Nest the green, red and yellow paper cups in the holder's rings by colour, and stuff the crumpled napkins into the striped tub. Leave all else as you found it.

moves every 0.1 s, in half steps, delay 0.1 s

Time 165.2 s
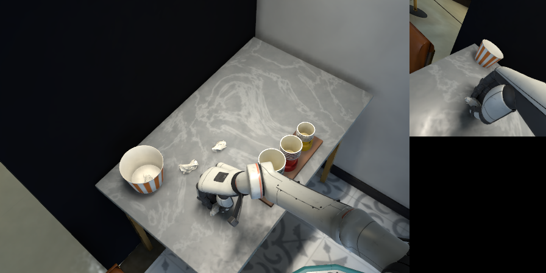C556 R492783377501600499416501555015t521544678i534582678m509579678r486558594l469556585e581674291

Rt500509499i500494500m500494500
Rt500510499i500494500m500494500
Rt500511498i500493499m500493499
Rt500511498i499492499
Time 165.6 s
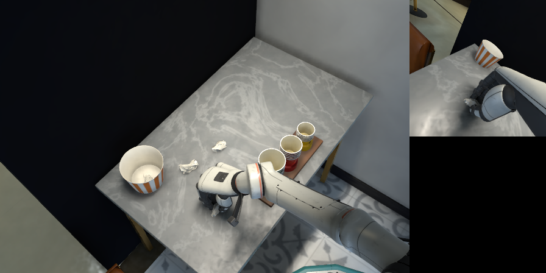C556 R492783377501600499416501555007t521547678i534576679m509574679r486558594l469556585e581674291

Rt500507498i499495499m500497498
Rt501515496i498495498m499494497r500500498l501500498
R493492504t502523493i497492496m499490495r500500496l501500496
R476470509t503528491i497490496m499488494r500500496
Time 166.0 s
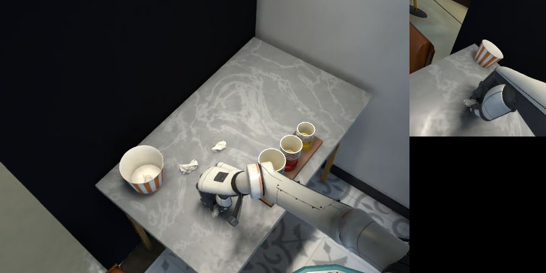C556 R491782377501600499416501555001t521551677i534573678m509572679r486557592l470556583e581674291

R456444518501502502500r500500496l501501496
R439428527t502524492r500500496l501501496
R425424531500502500500r500500496
R417426535500504500500r500501496l500501497
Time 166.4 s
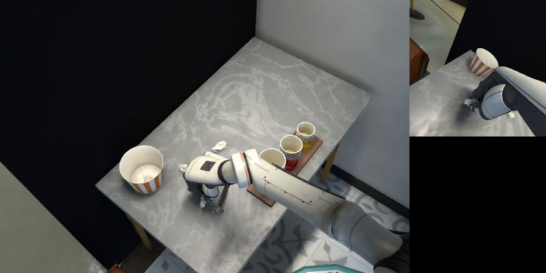C556 R478769382501600500417501556000t522553677i534574679m510572679r486557587l470557578e577674296

R416434533r499501496l500501497
R413436536500502503500r499501496l500501497
R412440538501504502500r499501496l500501497
R411442537l500501497
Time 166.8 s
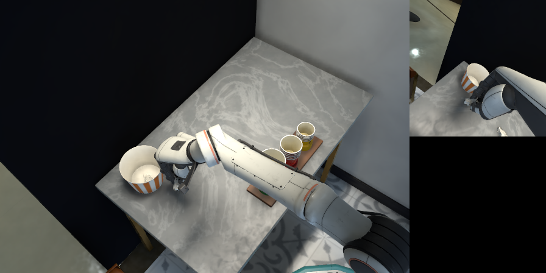C556 R460755390501600499419502558000t522553677i534574679m510572679r486558582l469558574e565677307

R407448538503502503500r500502498
R405462539501502504500
R417488537501504504500r500502499
R435514528
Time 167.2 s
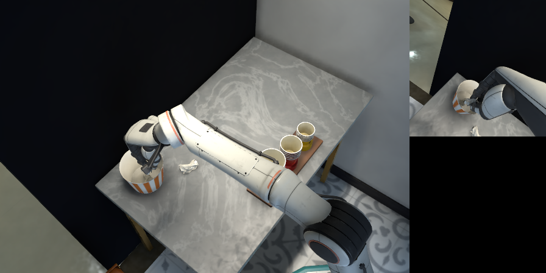C556 R439748399501600499420501560000t522553677i534574679m510572679r486560580l469559572e549684318

R461524516
hold
R500500503
R503496500501502502500
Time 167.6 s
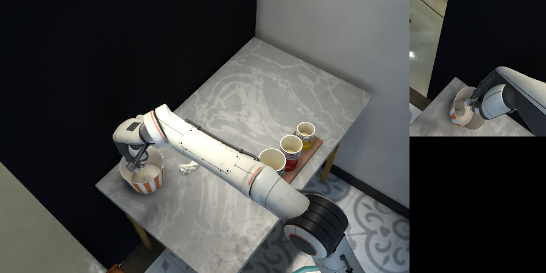C556 R434751401500600500420500560000t522553677i534574679m510572679r486561580l469559572e545687321

hold
hold
hold
R503516500
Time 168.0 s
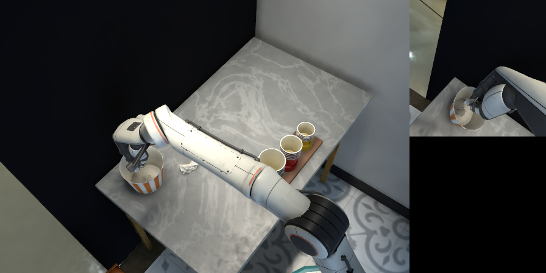C556 R434751401500600500421500561000t522553677i534574679m510572679r486561580l469559572e545687320

R503538500
R502558499t500515494i498495497m498496496r500499502l501499502
R502564499t499501498i500506499m499508499r500499505l501497508
R502558499t499492500i501517502m499516500r500497512l501498507
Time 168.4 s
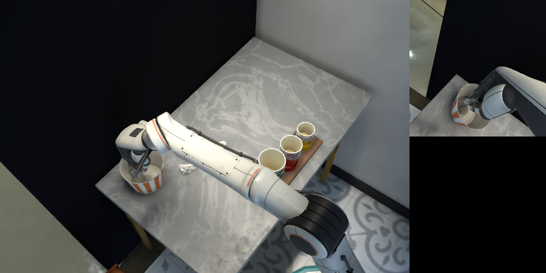C556 R434762401500600500421500561001t522553676i534577678m509575678r486559582l469558575e544687321

R501544502t499490500i500513500m500516500l501498509
R503522500t500490500i499510499m500512500
Rt500496500i499502499m500504500r500500503
R502496499m500499500r500500502l500500502
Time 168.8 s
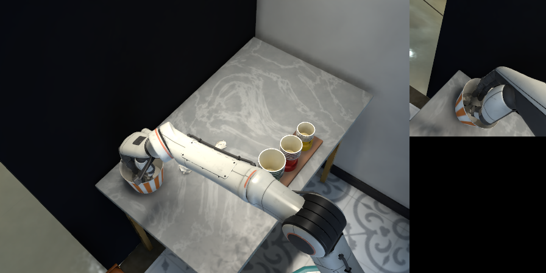C556 R434769401500600500421500561027t521543676i533591678m509591678r486557592l470556583e544688321

Rt500501500i500499500m500498500
Rt500501500
R504492502
R512472505
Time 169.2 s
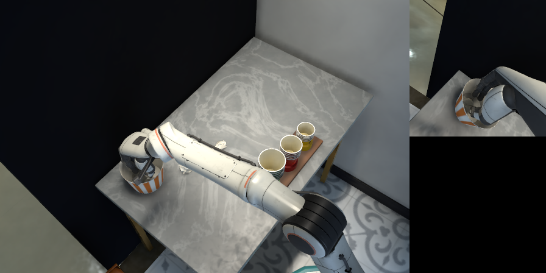C556 R434768401500600500421500561025t521544676i533590678m509589678r486557594l470556585e544688321

R523448509500504500500t500496500i501504500m500504500
R533422515500506500500t500490500i501510500m500510500
R541412521500506500500t500488500i500511500m500512500
R554420528500506500500m500508500
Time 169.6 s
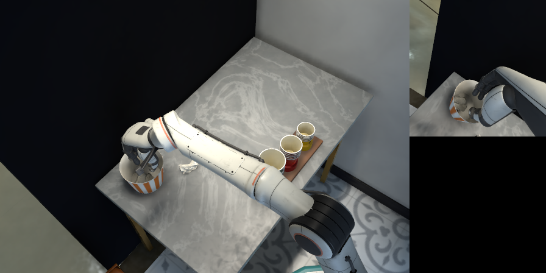C556 R440754404500600500423500564042t521535677i534598678m509598678r486557594l470556585e548685320

R569442534500506500500
R583478541500508500500t500499500i500501500
R585512544499508498500
R582536544499506498500
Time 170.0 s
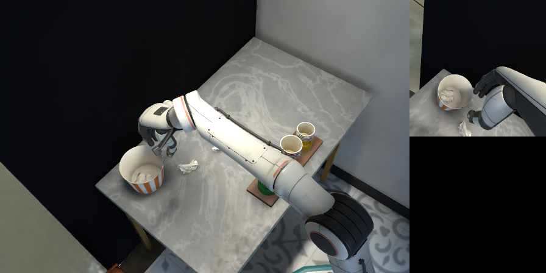C556 R457748413499600500427500568049t521531676i533601678m509602678r486557594l470556585e556682318

R581548542502506499500
R583552541502506499500
R580552540500506500500
R577550540500506500500
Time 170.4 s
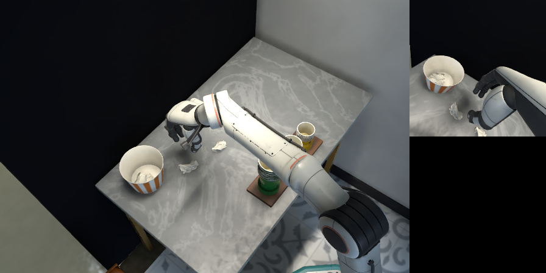C556 R474759422499600500429500571049t521531677i533602678m509602678r486557594l470556585e561681319

R580552540500508497500
R579552539500506497500
R575552537502506499500
R556544527
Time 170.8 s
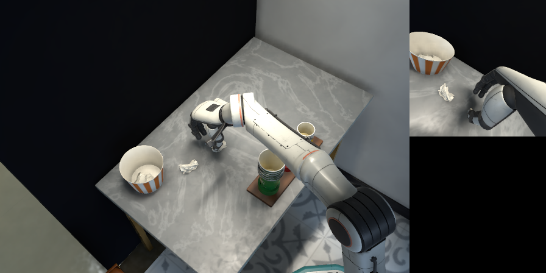C556 R490771430500600499433500574049t521531677i533602678m509602678r486557594l470556585e565681321

R537532516502504499500
R519518508
hold
hold
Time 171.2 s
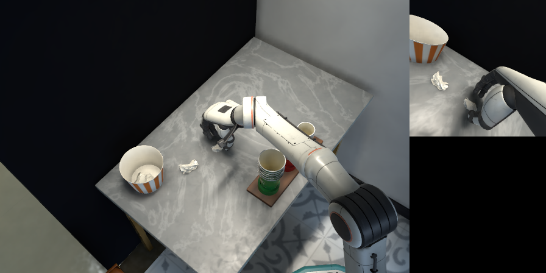C556 R495776433500600500434500575049t521531677i533602678m509602678r486557594l470556585e566681323

hold
hold
R499514498
R499530498t500503500i500497500m500497500
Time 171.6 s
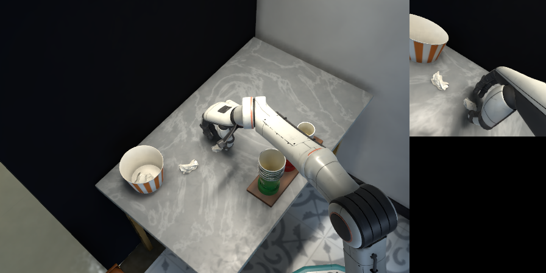C556 R495777433500600500434500575049t521531677i533602678m509602678r486557594l470556585e565681323

R500538497t500505500i500495500m500495500
R502530499t500505500m500495500
R502516499t500504500i500495500m500495500
Rt500504500i500495500m500495500
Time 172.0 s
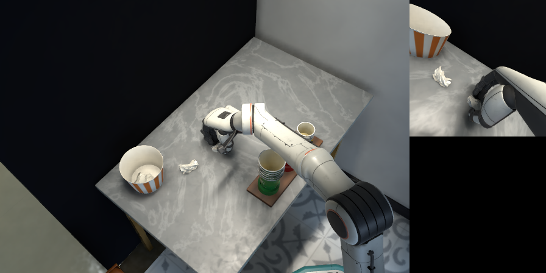C556 R495783433500600500434500575039t521536677i533596678m509596678r486557594l470556585e564682325

R502502499i500495500m500495500
Rt500504500i500495500m500495500
Rt500505500i500495500m500495500
Rt500506500i500495500m500495500
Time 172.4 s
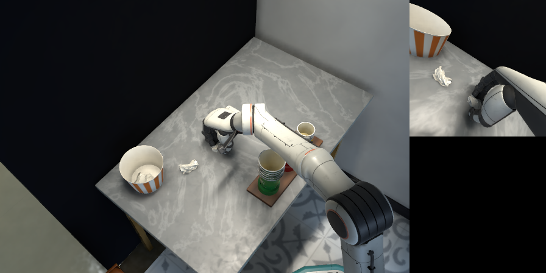C556 R495783433500600500434500575031t521538677i534590678m509589678r486557594l470556585e564682325

Rt500507500i500495500m500495500
Rt500507499i500495500m500495500
Rt500508499i500495500m500495500
Rt500508499i500495500m500495500
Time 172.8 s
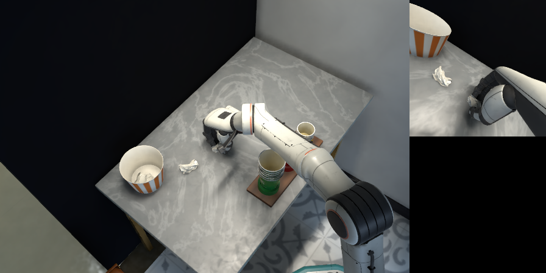C556 R495783433500600500434500575020t521542677i534584678m509583678r486557594l470556585e564682325

Ri500494500m500495500
Rt500507500i500494500m500494500
Rt500507499i500493499m500494499
Rt500508499i500493499m500493499
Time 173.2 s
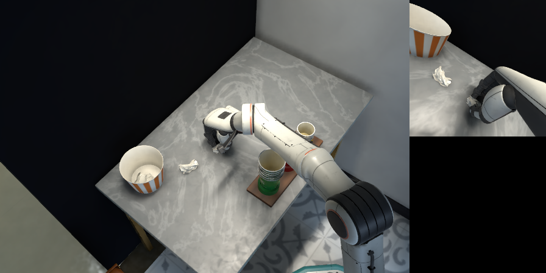C556 R495783433500600500434500575012t521545678i534578679m509578679r486557594l470556585e564682325

Rt500510499i500493499m500493499
Rt500505499i499494500
Rt500507498i499497499m500498499
R493490495t501516496i498493498m499494497r500500498l501500498
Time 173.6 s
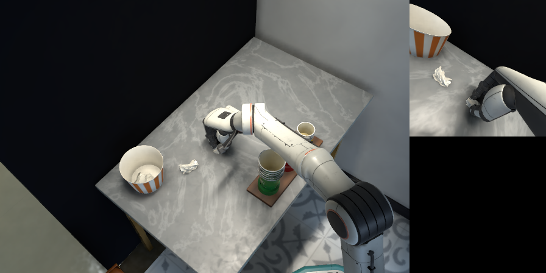C556 R495783433500600500434500575007t521545678i534573679m509574679r486557594l470556585e564682325

R481466490t502524493i497491496m499490495r500500496l501500496
R466436481t503526492i497489496m499488495r500500496
R456414474r500500496l501501496
R442412467r500500496l501501496
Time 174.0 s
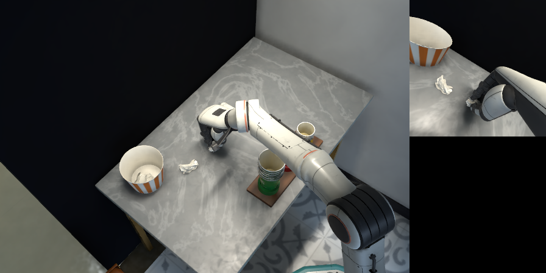C556 R488772429500600500434500575000t521552677i534572678m510573679r486557589l470556580e564681321

R431418463t502522493i497489496m498489494r500500496
R424432459r500501496l500501497
R419444455498500501500r500501496l500501497
R413452455r499501496l500501497
